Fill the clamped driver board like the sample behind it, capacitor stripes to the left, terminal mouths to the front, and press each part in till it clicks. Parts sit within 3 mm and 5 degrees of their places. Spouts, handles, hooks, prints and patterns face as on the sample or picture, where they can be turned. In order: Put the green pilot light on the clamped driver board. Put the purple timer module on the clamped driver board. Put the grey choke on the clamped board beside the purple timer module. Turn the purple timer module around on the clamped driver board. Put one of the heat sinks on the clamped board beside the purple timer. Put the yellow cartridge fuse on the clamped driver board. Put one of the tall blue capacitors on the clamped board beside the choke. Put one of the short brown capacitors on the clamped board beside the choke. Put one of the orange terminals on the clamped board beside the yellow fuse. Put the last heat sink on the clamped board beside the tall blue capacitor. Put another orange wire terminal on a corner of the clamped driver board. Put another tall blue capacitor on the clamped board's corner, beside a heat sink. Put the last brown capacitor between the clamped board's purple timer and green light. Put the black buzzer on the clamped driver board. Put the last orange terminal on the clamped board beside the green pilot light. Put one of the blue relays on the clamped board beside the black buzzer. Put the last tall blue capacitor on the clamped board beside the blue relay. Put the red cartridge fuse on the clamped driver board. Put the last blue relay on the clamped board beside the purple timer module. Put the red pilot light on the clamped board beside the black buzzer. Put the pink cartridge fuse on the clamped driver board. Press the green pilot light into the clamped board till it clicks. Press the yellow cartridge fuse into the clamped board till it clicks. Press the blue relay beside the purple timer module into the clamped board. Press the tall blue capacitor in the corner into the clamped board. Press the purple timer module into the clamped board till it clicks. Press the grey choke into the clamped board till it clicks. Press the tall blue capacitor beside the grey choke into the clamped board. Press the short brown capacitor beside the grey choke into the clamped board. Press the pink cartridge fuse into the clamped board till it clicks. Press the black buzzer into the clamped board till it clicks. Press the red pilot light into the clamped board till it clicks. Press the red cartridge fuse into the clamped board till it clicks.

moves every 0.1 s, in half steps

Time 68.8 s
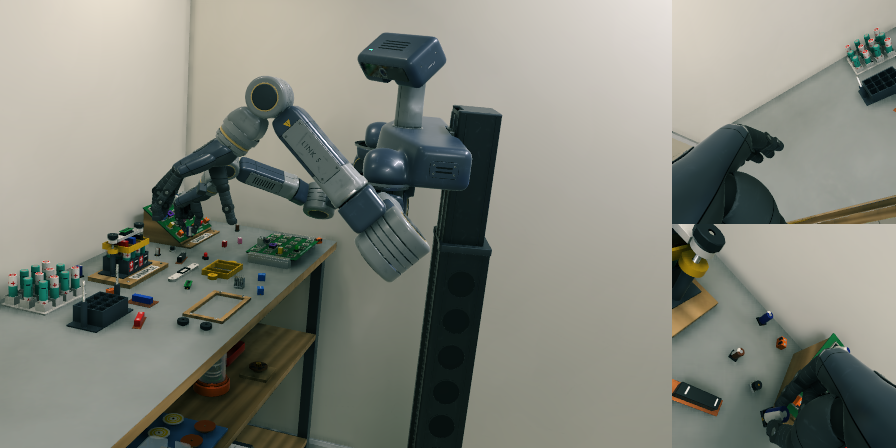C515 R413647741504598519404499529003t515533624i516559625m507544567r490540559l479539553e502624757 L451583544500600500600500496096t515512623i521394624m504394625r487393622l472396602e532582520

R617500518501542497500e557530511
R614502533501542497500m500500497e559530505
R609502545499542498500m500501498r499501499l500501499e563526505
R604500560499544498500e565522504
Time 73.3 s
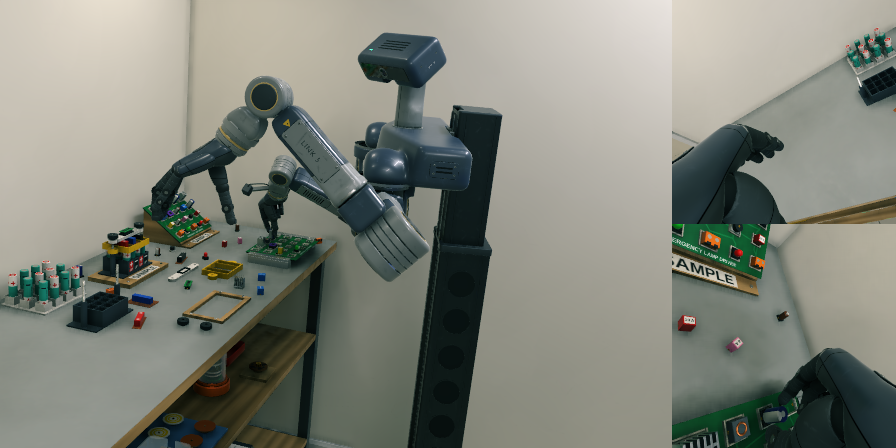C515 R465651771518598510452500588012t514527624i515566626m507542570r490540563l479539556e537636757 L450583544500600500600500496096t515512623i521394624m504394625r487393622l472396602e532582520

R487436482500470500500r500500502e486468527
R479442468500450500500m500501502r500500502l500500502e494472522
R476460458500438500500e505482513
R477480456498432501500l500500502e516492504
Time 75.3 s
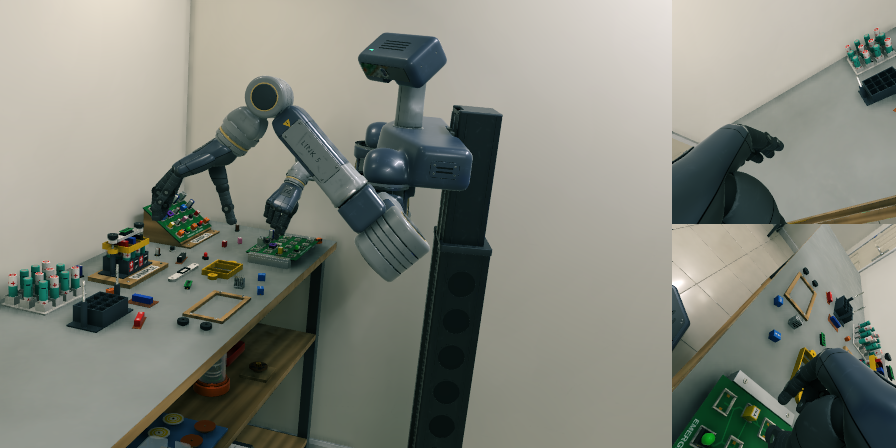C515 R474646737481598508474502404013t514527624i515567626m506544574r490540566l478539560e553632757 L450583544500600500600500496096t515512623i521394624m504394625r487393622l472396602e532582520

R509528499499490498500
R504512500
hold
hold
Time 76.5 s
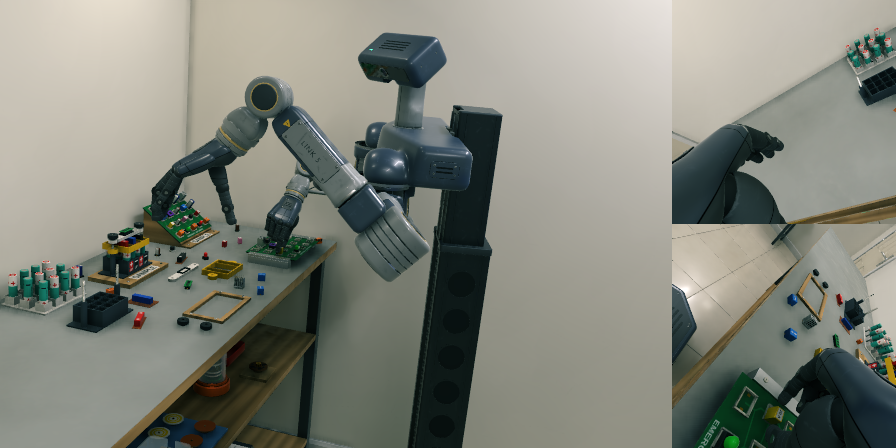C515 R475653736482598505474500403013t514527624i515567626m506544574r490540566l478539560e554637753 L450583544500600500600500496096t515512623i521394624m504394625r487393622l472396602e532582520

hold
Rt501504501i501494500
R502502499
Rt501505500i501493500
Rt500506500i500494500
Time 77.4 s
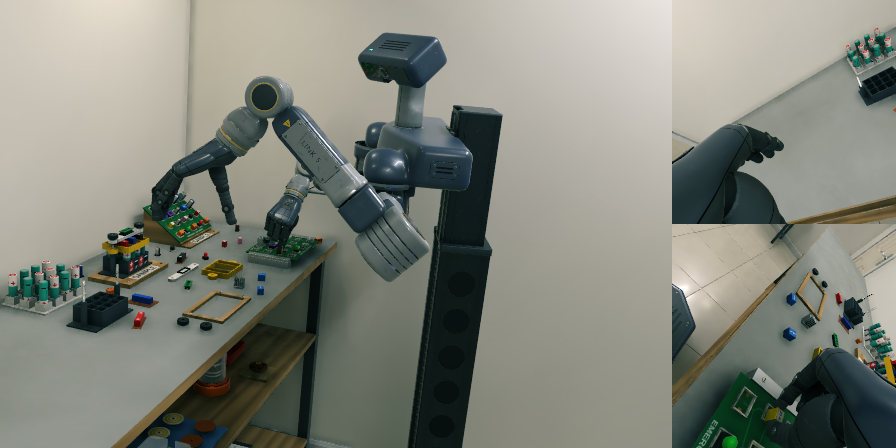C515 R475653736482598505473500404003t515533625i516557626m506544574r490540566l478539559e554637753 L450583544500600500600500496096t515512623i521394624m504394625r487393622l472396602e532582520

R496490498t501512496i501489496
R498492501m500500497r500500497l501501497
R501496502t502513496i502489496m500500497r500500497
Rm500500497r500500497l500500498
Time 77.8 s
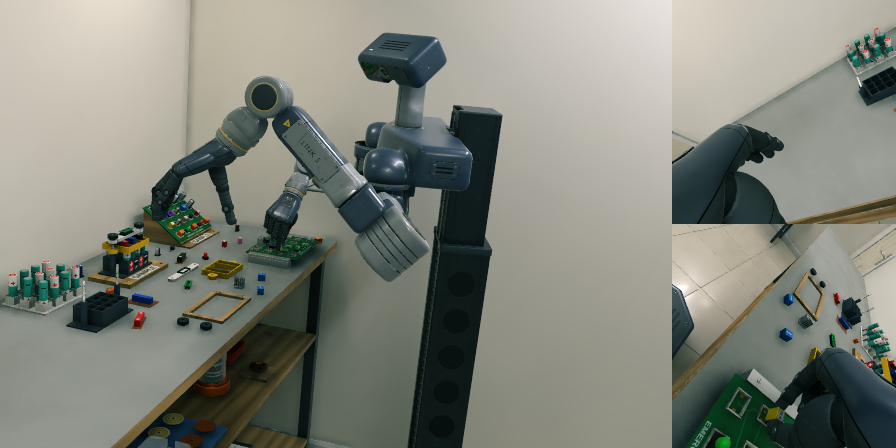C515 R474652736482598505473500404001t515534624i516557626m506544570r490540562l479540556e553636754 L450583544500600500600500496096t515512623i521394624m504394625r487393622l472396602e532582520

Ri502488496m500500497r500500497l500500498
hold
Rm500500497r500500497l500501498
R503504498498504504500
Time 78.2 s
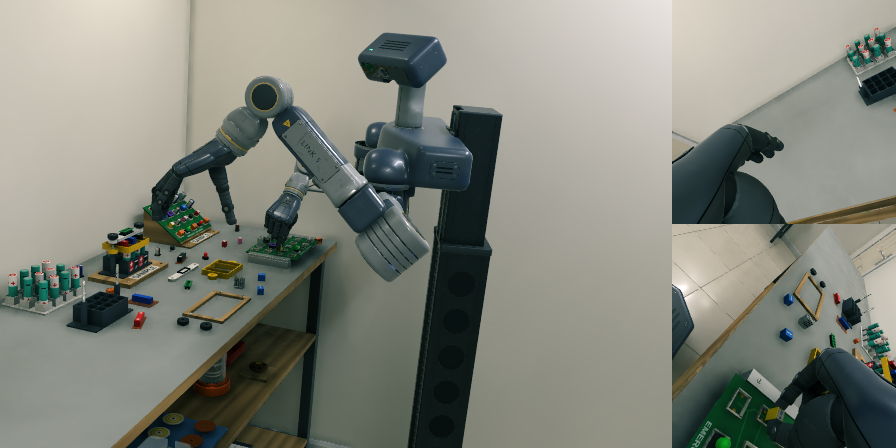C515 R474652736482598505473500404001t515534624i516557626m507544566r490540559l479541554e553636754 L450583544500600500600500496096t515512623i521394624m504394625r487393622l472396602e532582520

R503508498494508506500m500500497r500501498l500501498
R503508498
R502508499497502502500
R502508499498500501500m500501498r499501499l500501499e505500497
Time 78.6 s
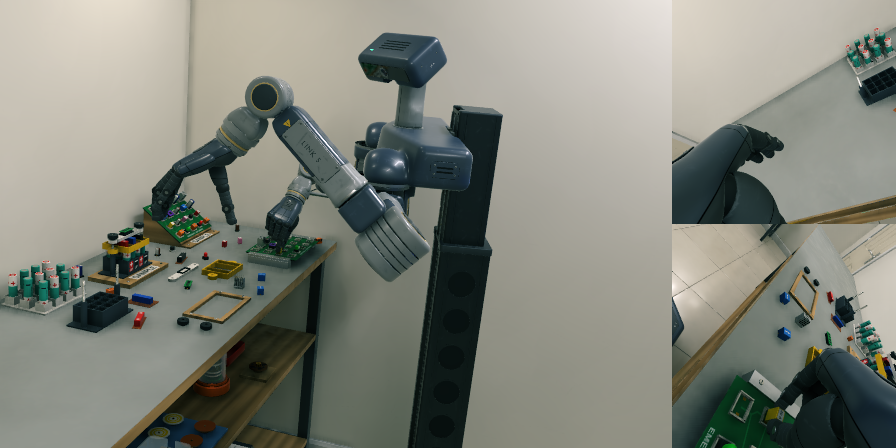C515 R474654735479598503469496405002t515534624i516557626m507544564r491541557l478541552e555639750 L451583544500600500600500496096t515512623i521394624m504394625r487393622l472396602e532582520

R503508501
hold
Rr500502499l500500499
hold
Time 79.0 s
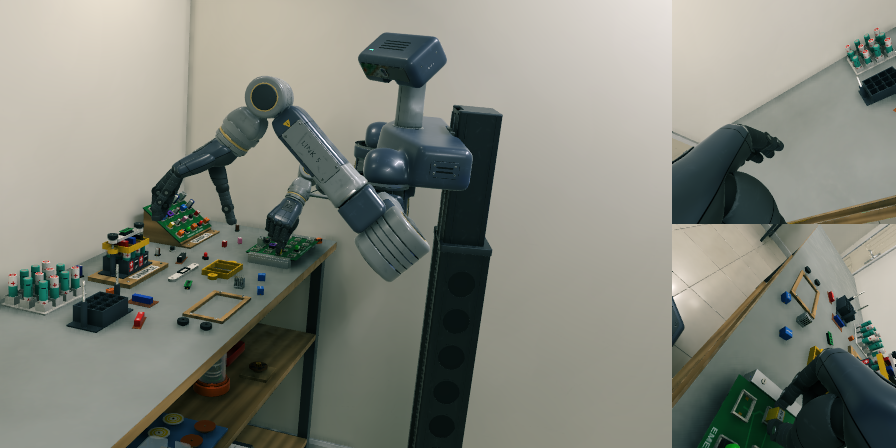C515 R475654735479598503470496405002t515534624i516557626m507545563r490543556l478542551e556639750 L450583544500600500600500496096t515512623i521394624m504394625r487393622l472396602e532582520

hold
Rt501506498i501494498r500499500
Rt499500500i500499500l500500501
R501498502t500499500i500501500
Rt500497500i500503500
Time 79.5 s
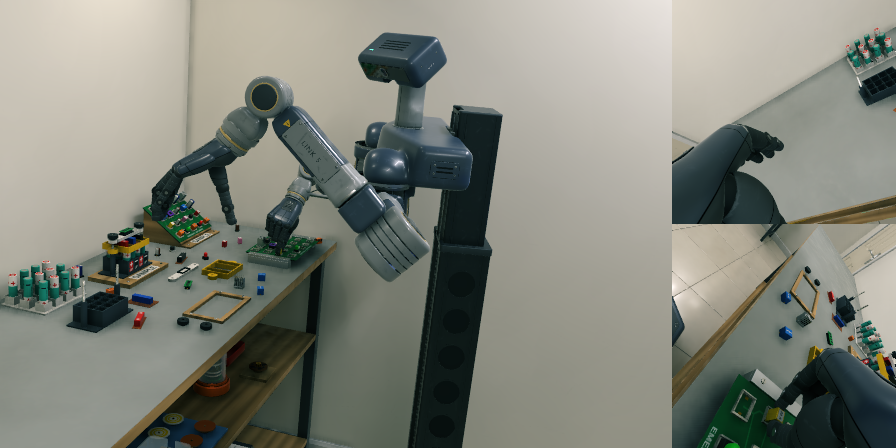C515 R475654735479598503470496405005t515532625i516558626m507545563r490542556l478542551e556639750 L451583544500600500600500496096t515512623i521394624m504394625r487393622l472396602e532582520

Rt501497500i500504500
R502498499t500494500i499508500m500500502r500499502l500500501
R500490500500502500500t500497500i499506499m500497504r500499504l501498504
R495478503500506500500t500499500m500500505
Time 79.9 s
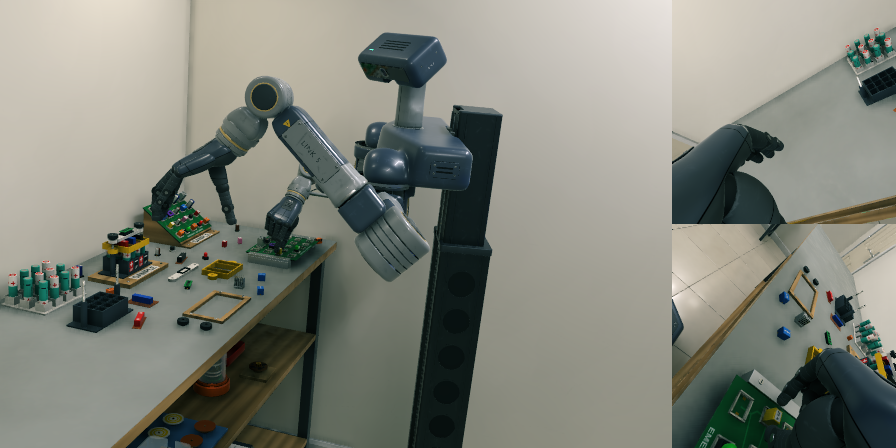C515 R474653736479598503468496405012t515527624i515565625m507543566r490541559l478541554e556639750 L450583544500600500600500496096t515512623i521394624m504394625r487393622l472396602e532582520

R482460513499518498500t500501500m500498505r500499506l501497504
R463450524499532498500m500500507l501499503
R440462537500548496500i500499500r500500504l501499503
R425482550499562494500r500500502e464476530
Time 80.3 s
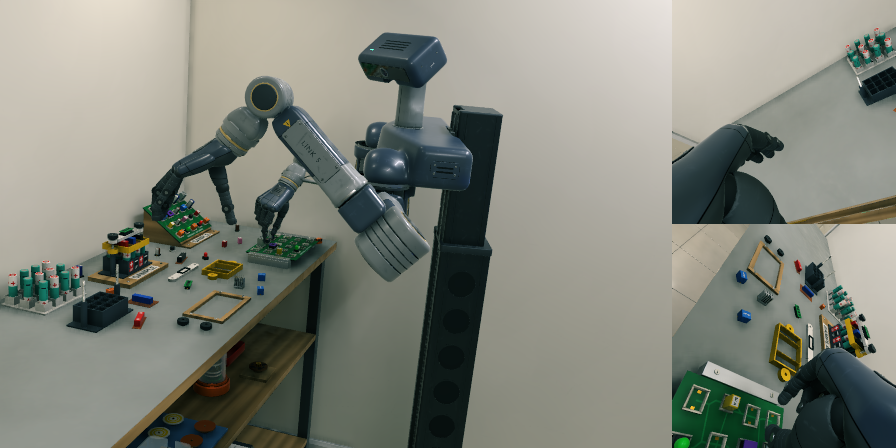C515 R464645742484598508443497418011t515528624i515566625m507543573r490540564l479539558e550634757 L450583544500600500600500496096t515512623i521394624m504394625r487393622l472396602e531582520

R419494559497568495500m499501502r500500502l500500502e466480525
R420498565495570496500e463484519
R427500570495570496500e462486518
R435500575496570498500e462486515
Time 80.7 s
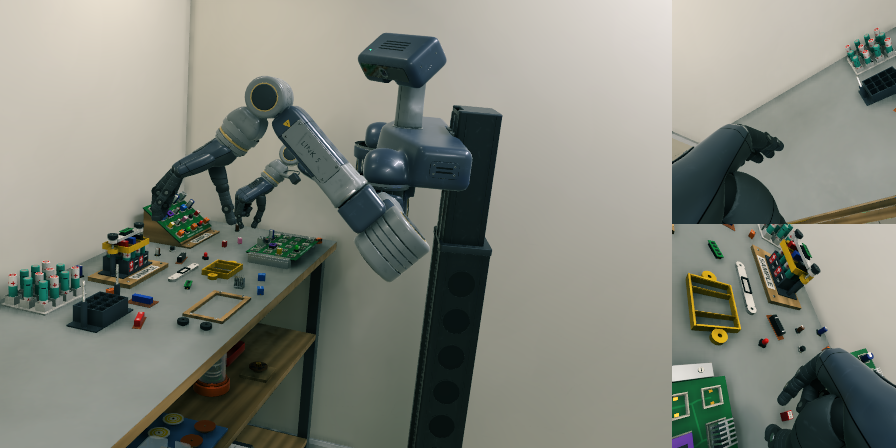C515 R447644756493599510410498457011t515528624i515565625m506544574r490540566l479539560e542630762 L450583544500600500600500496096t515512623i521394624m504394625r487393622l472396602e532582520

R442500580496570498500e466486513
R452500585495572499500e468484512
R464502593496572500500e471484510
R473500597496570500500e473484509
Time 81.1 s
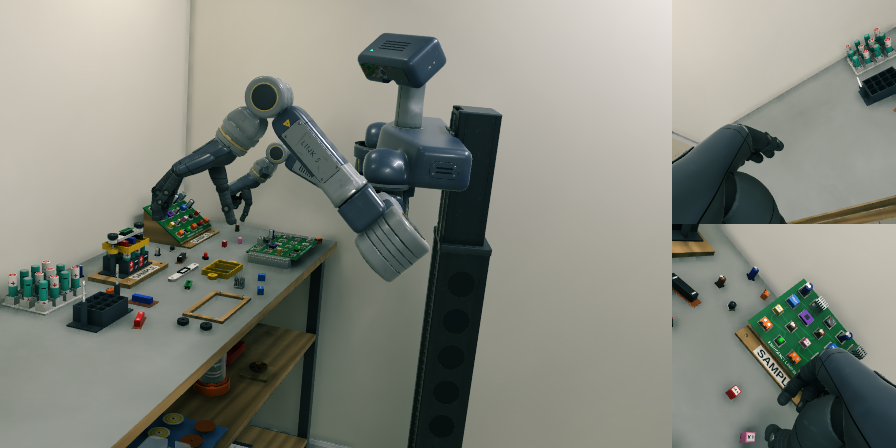C515 R437644775499600507400499509011t515528624i515565625m506544574r490540566l479539560e534626764 L450583544500600500600500496096t515512623i521394624m504394625r487393622l472396602e532582520

R482500601496570500500e473484509
R491502605496570500500e472484507
R497510606495570503500e474486506
R500520599495568503500e474490503
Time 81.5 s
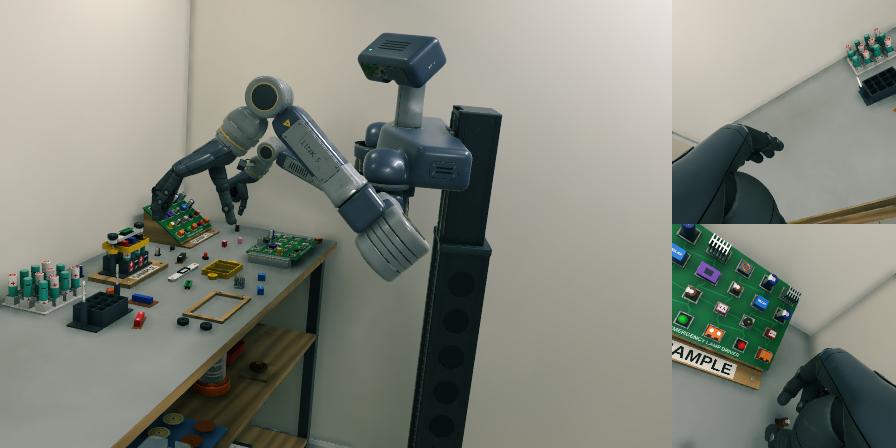C515 R435645797500600501418500557011t515528624i515565625m506544574r490540566l479539560e528622766 L450583544500600500600500496096t515512623i521394624m504394625r487393622l472396602e532582520

R505540580497556502500e479502496
R505552557498540501500e485512490
R506546531500522500500e492514491
R505530513502510499500e499510494
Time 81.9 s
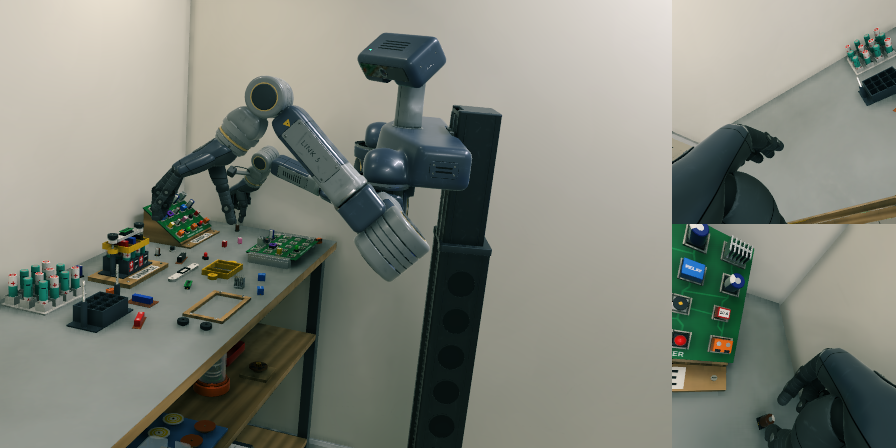C515 R435654807500600499435501576011t515528624i515565625m506544574r490540566l479539560e525624765 L450583544500600500600500496096t515512623i521394624m504394625r487393622l472396602e532582520

R505514504
hold
hold
hold
R502506499501498502500
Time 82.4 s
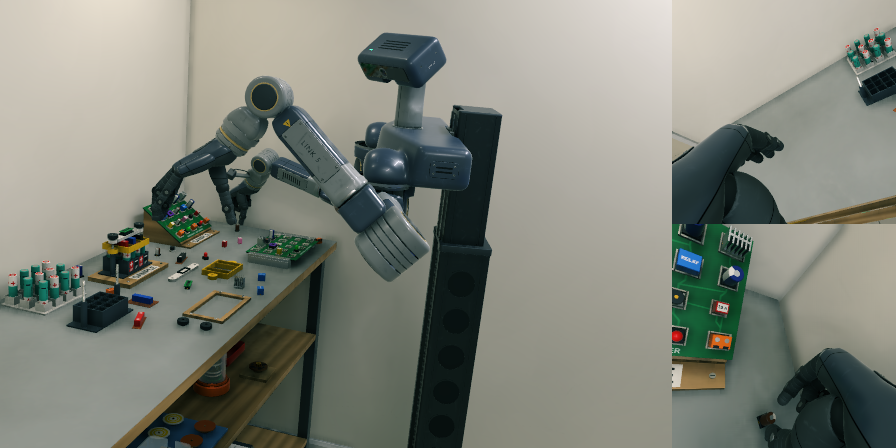C515 R435656807500600500435500576011t515528624i515565625m506544574r490540566l479539560e525624765 L450583544500600500600500496096t515512623i521394624m504394625r487393622l472396602e532582520

R502512499
R503514498500498500500
R503516498
R502514499
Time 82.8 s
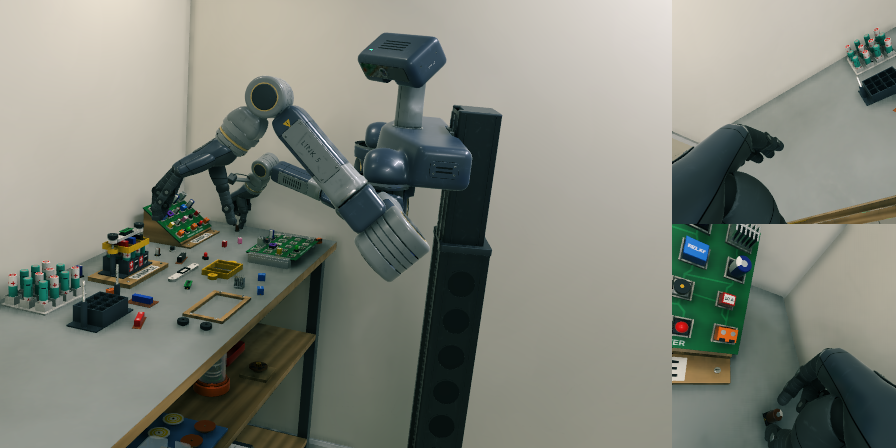C515 R435659807500600500435500576011t515528624i515565625m506544574r490540566l479539560e526626764 L450583544500600500600500496096t515512623i521394624m504394625r487393622l472396602e532582520

R500508500
hold
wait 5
R503498498
hold
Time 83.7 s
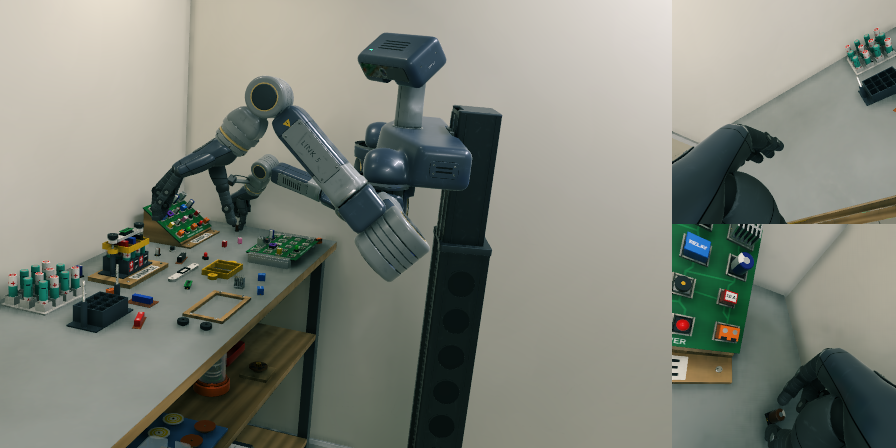C515 R435660807500600500434500576011t515528624i515565625m506544574r490540566l479539560e526626763 L450583544500600500600500496096t515512623i521394624m504394625r487393622l472396602e532582520

R503498501
hold
Rt500505500i500497500
R502500499i500496500
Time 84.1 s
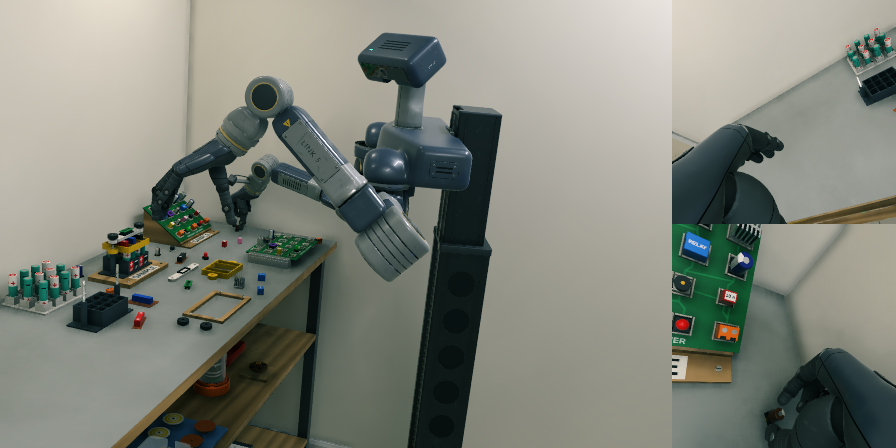C515 R435660807500600500435500576010t515529625i515565625m506544574r490540566l479539560e526626763 L450583544500600500600500496096t515512623i521394624m504394625r487393622l472396602e532582520

Rt500505500i500496500
R502500499t500505500i500495500
Rt500505500i500495500
Rt500505500i501495500
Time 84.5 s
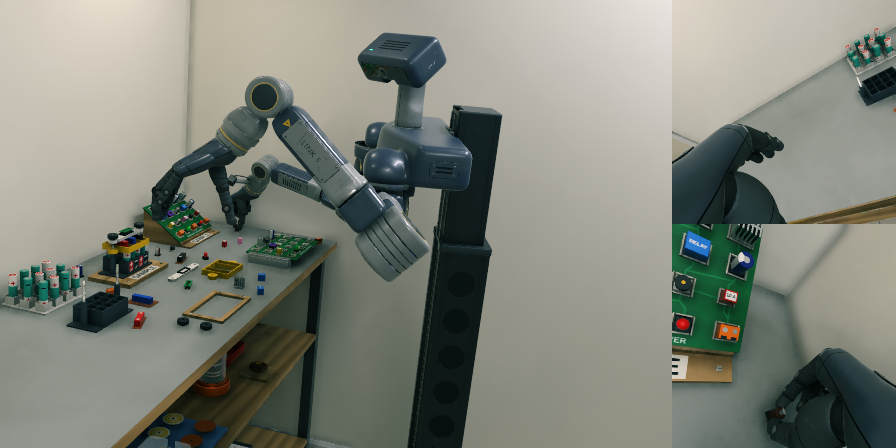C515 R435660807500600500435500576002t515535625i515560626m506544574r490540566l479539560e526627763 L450583544500600500600500496096t515512623i521394624m504394625r487393622l472396602e532582520

Rt500503499i500497499
R502494499500498500500t501507497i501493497m500500498r500500498l500501498
R502484496500494500500t501511496i502489496m500500497r500500497l501500497
R501462486500480500500i502490496r500500497l501501497
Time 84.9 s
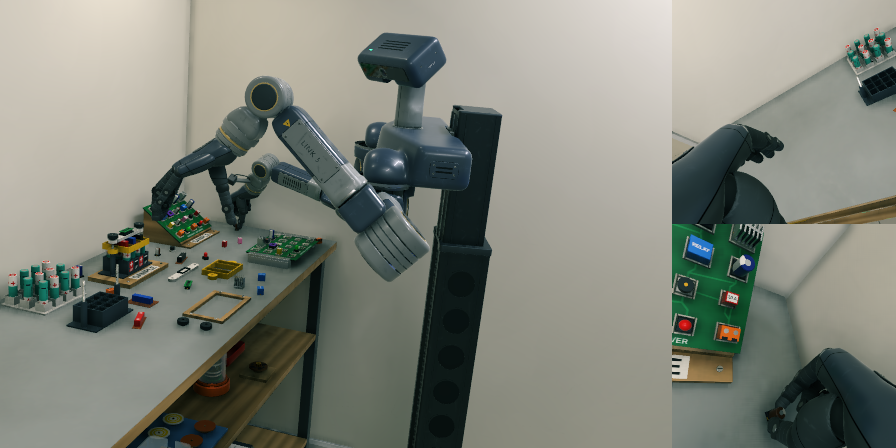C515 R435659807500600500433500574001t515536624i516559625m506544573r490540564l479539558e526626764 L450583544500600500600500496096t515512623i521394624m504394625r487393622l472396602e532582520

R502446471500464500500m500500497r500500497l501501497
R503448454500448500500m500500497r500500497e520484511
R504462442498434501500i501490497m500500497r500500497l500500498e521488509
R502480436498426501500e516496504
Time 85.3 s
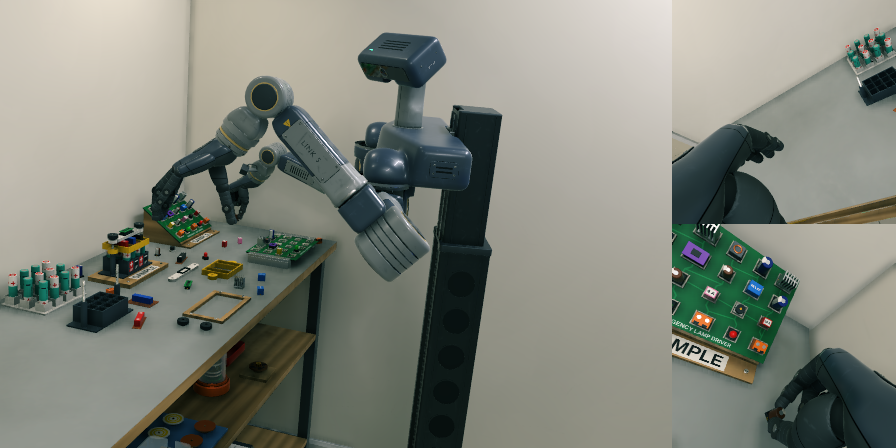C515 R435649797500600500411500545001t515536624i516558625m506544569r490540560l479540555e530623766 L451583544500600500600500496096t515512623i521394624m504394625r487393622l472396602e532582520

R506494434498424501500t502511496m500500497r500501497l500500498
R509500437498424501500
R514500441498424501500m500500497r500501498l500501498
R518500443500424500500
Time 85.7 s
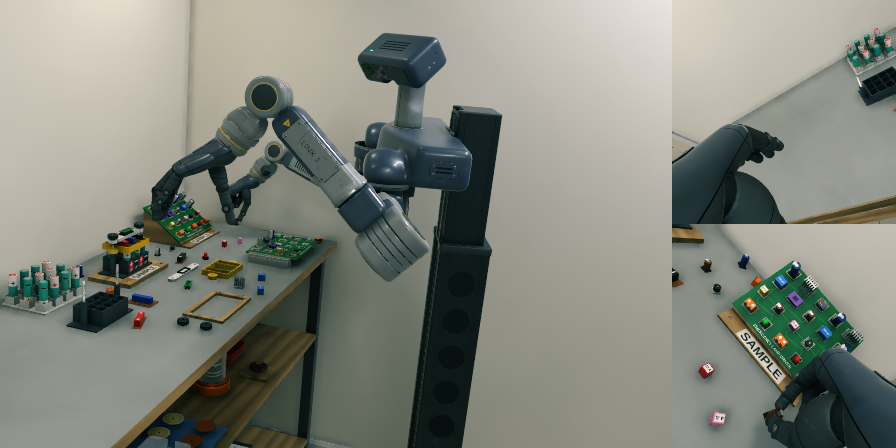C515 R437648784500600500401500489000t515536624i516558625m506544566r490541558l479540553e531624765 L450583544500600500600500496096t515512623i521394624m504394625r487393622l472396602e532582520

R522498446500426500500m500500497r499501498e489490504
R527498452499426498500e486484508
R532500456499424498500e483484507
R537500460498424501500e482486506
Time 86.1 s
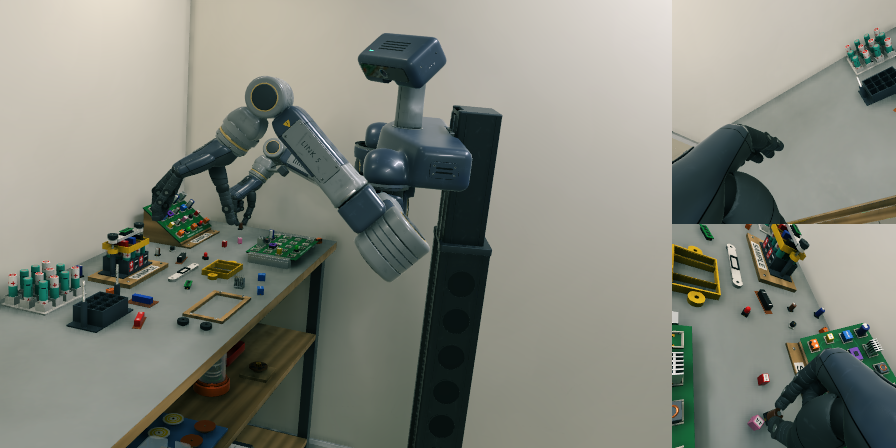C515 R443648773500600500422500438000t515536624i516558625m506545563r490542556l478541552e528622767 L451583544500600500600500496096t515512623i521394624m504394625r487393622l472396602e532582520

R543498463498424501500e482484506
R548500467499424498500
R552500470499426498500e490476510
R556500472500426500500e505454520
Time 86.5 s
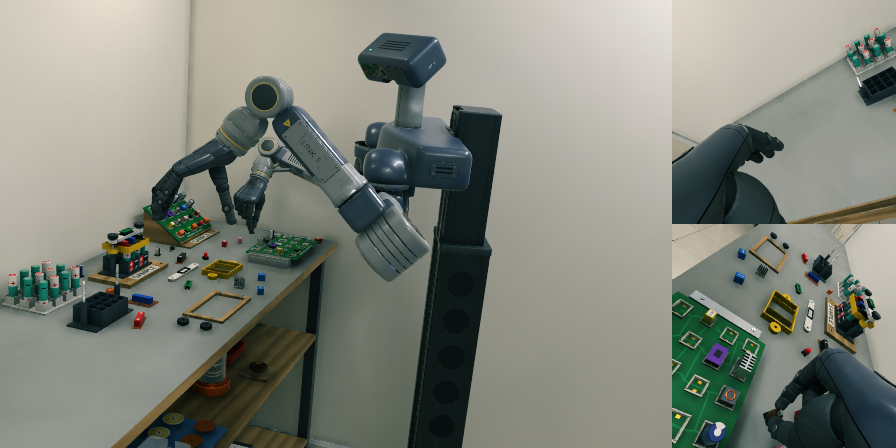C515 R452648766500600500467499405000t515536624i516558625m506544563r490542556l478541552e526618768 L450583544500600500600500496096t515512623i521394624m504394625r487393622l472396602e532582520

R560498476500424500500e513434527
R565498481502424499500e513424527
R564500483502428499500e513422522
R556502486499438498500e509430516
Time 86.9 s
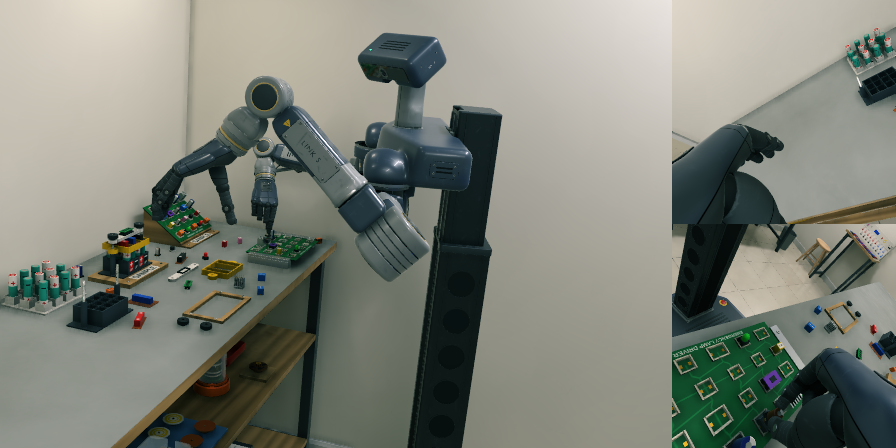C515 R465648761499600500523501403000t515536624i516558625m506544563r490542556l478541552e529603773 L451583544500600500600500496096t515512623i521394624m504394625r487393622l472396602e532582520

R544506488499448498500e499444510
R526512494499468498500e496466505
R512518497500486500500e497484502
R504512500500494500500
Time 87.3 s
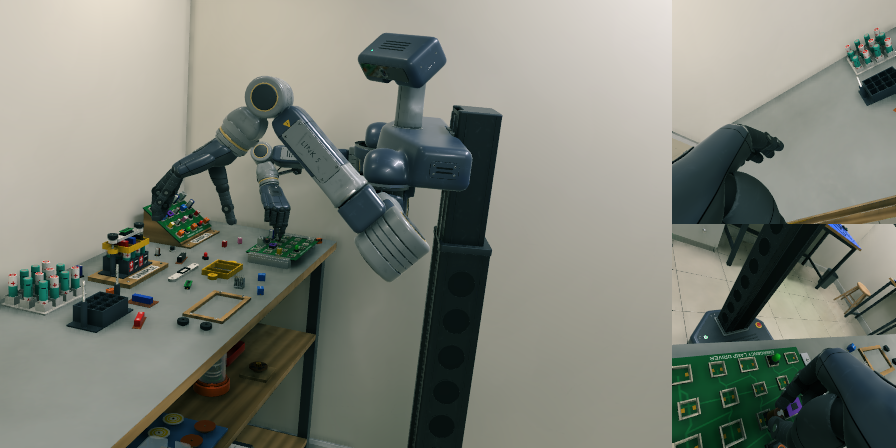C515 R471651759500600500548500412000t515536624i516558625m506544563r490542556l478541552e530595775 L450583544500600500600500496096t515512623i521394624m504394625r487393622l472396602e532582520

hold
R503500501
hold
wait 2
R500498500501504497500
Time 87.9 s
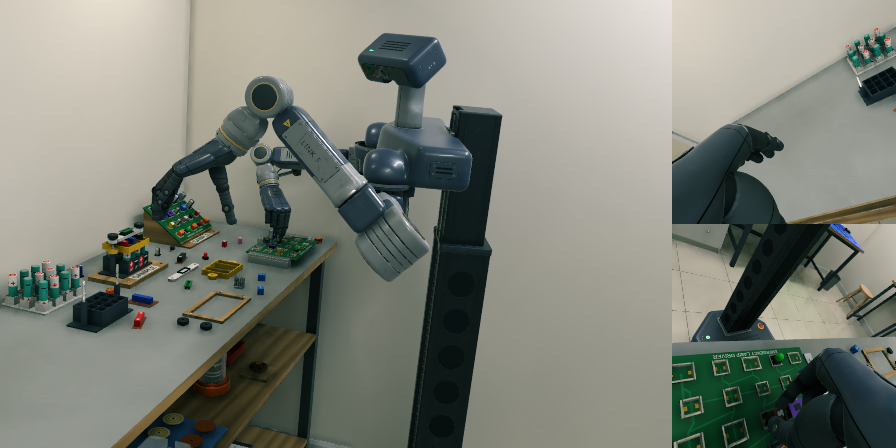C515 R472651759500600500549500413000t515536624i516558625m506544563r490542556l478541552e530595775 L450583544500600500600500496096t515512623i521394624m504394625r487393622l472396602e532582520

R497498499500506493500e488484500
R498502501
R501506502e496486500
R502506499
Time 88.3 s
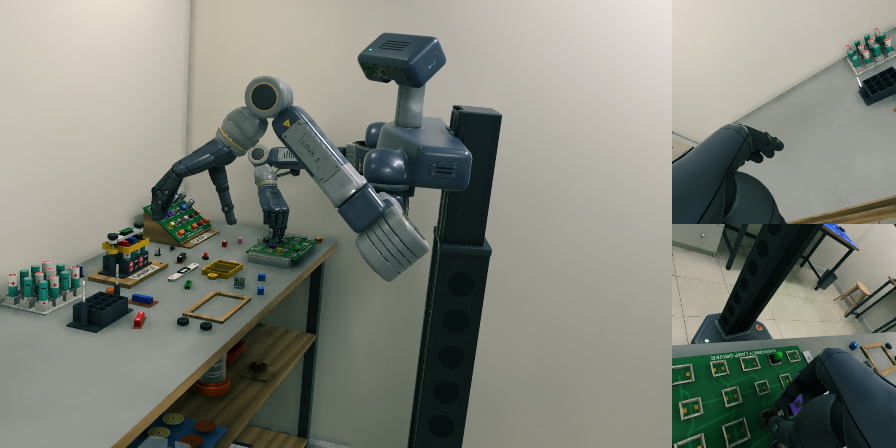C515 R471652759503600500546498411000t515536624i516558625m506544563r490542556l478541552e528592775 L450583544500600500600500496096t515512623i521394624m504394625r487393622l472396602e532582520

R502504499
R502504499
hold
hold
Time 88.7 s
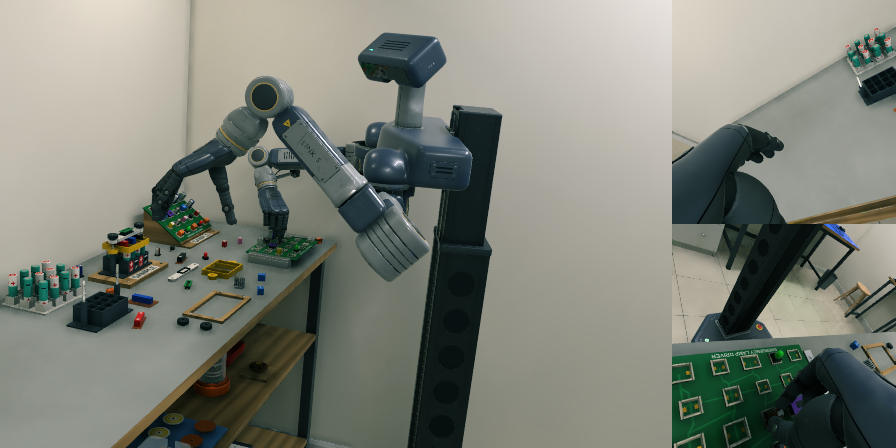C515 R471653759503600500546498411000t515536624i516559625m506544563r490542556l478541552e528592775 L450583544500600500600500496096t515512623i521394624m504394625r487393622l472396602e532582520

hold
R503506501t502517495i503483494r500501500
R503514501t503524490i504476489
R503516501
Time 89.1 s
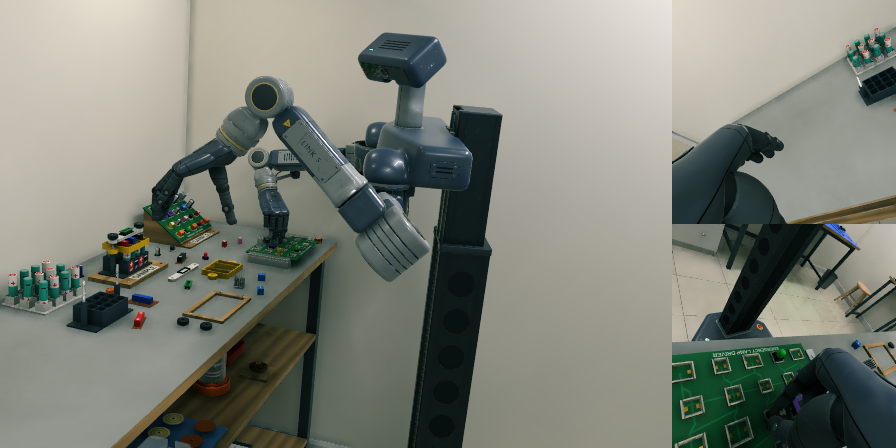C515 R471654759503600500546498411000t515537624i518558625m506544563r490543556l478541552e528593775 L451583544500600500600500496096t515512623i521394624m504394625r487393622l472396602e532582520

R500516500t503524490i503476489l500501499
R501516502m500501500
R503516501
hold
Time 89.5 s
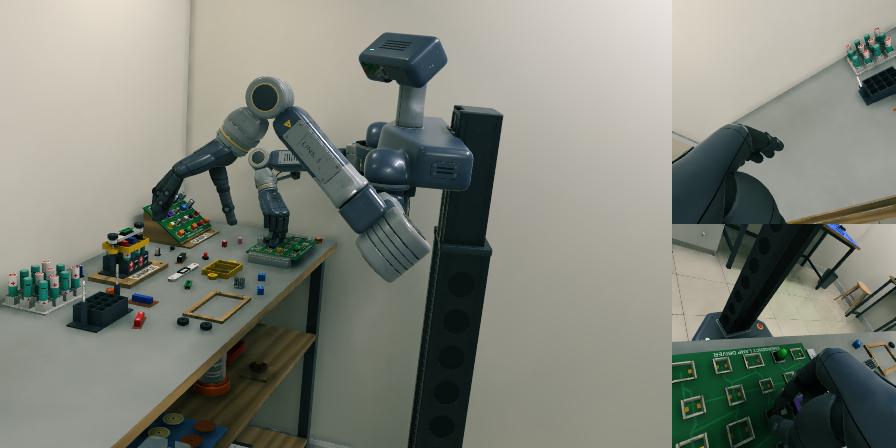C515 R472654759503600500546499411000t515537624i518557625m506545563r490543556l478542551e528593775 L451583544500600500600500496096t515512623i521394624m504394625r487393622l472396602e532582520

R500516500
hold
hold
R500506500t501513496i501488496
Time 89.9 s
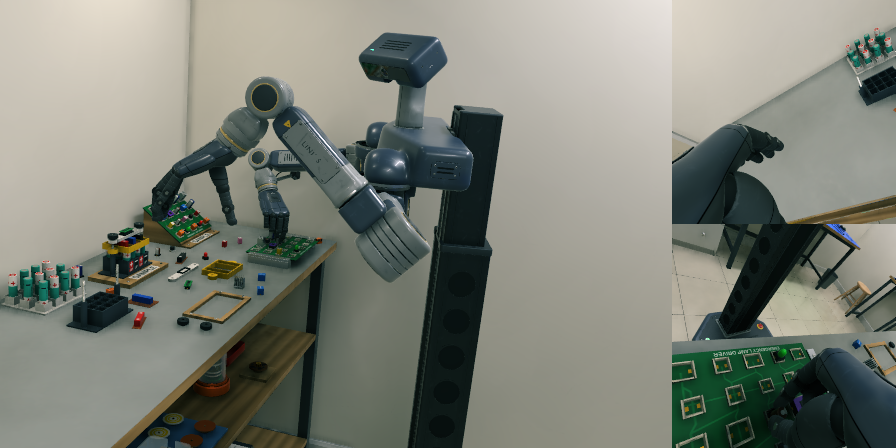C515 R472654759503600500546499411000t515537624i518557625m506545563r490543556l478542551e528593775 L451584544500600500600500496096t515512623i521394624m504394625r487393622l472396602e531582520

R500496500t500501500i500499500
R500496500t500499500i500501500
Rt500498500i500502500
Rt500497499i500503499
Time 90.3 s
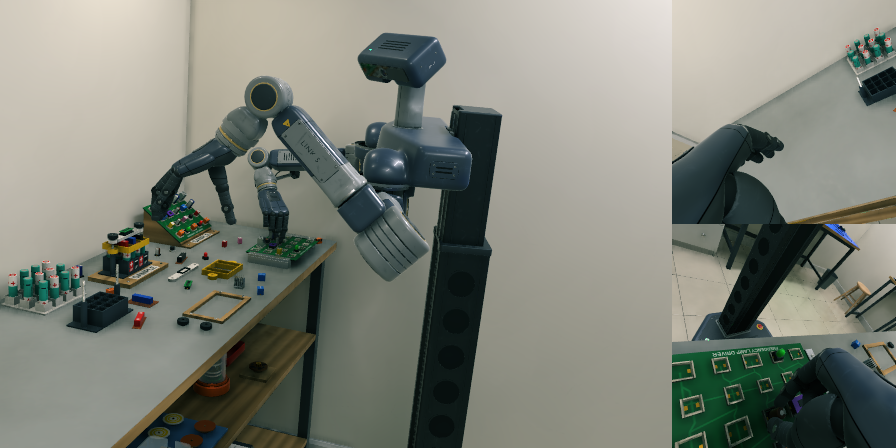C515 R471654759503600500546498411003t515535624i518561626m506545563r490543556l478542551e528593775 L450583544500600500600500496096t515512623i521394624m504394625r487393622l472396602e532582520

Rt500491500i499507500m500499503r500499502l500499501
Rt500491500i498509500m500498506r500498504l501497503
R502496499i498506500m500498507r500499503l500499503
R499486498500502500500m500500506r500499506l501498504e498484501
